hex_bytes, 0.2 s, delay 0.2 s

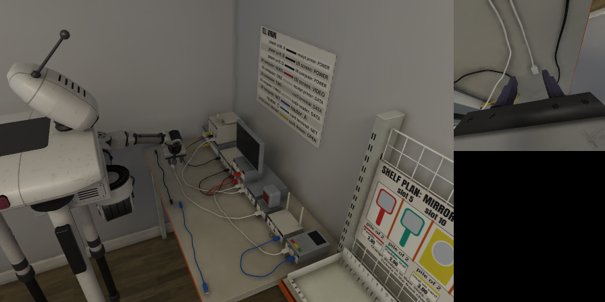R -286 981 1402, -12 91 40, -95 1 -31, 52. Base. Camera 1850, 0 55 84, 100 0 0

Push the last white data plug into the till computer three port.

7EC8198307F97E87DA877800800800
